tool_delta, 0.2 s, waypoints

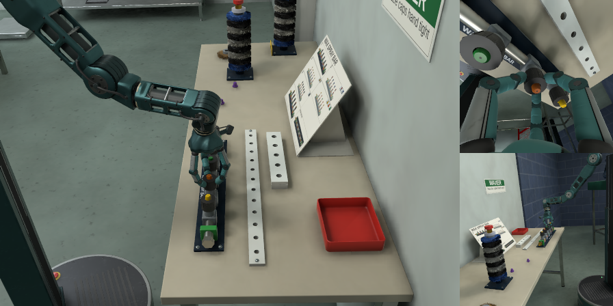R -83 787 984, 5 97 -22, 24 -22 -94, 33, tips 0 -28 153, 20 12 152, -20 12 153. Base. Camera 895, -2 58 81, 100 3 0

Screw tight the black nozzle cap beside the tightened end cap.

R499499500502477605486t500513496i486493494m516490492 B501500500
